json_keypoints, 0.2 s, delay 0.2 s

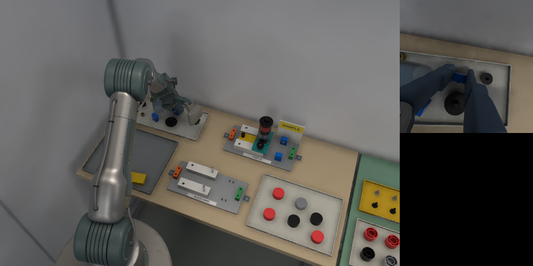R 681 250 34, 40 2 -92, 5 -100 0, 25. Base. Camera -148 -421 1261, 50 35 -79, 55 -84 -2
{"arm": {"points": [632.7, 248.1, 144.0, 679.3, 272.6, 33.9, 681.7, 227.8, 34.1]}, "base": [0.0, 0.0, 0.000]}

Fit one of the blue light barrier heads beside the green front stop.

{"arm": {"points": [616.2, 236.4, 200.5, 665.4, 233.7, 90.6, 660.3, 214.0, 90.7]}, "base": [0.2, 0.1, 0.000]}
